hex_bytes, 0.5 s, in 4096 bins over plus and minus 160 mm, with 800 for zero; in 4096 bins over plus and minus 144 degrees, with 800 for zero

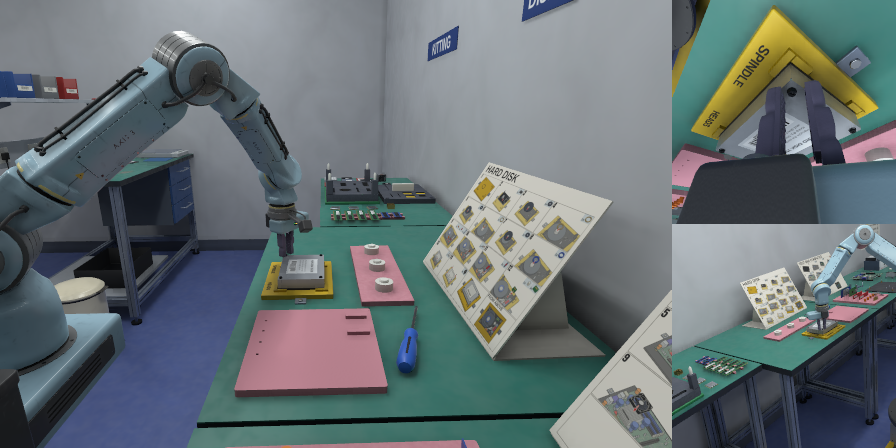R -129 345 925, 1 100 0, 58 0 82, 16. Base. Camera 1219, 0 29 96, 100 0 0

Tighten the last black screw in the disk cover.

7AC81A80B7FD7FD544C71800800800
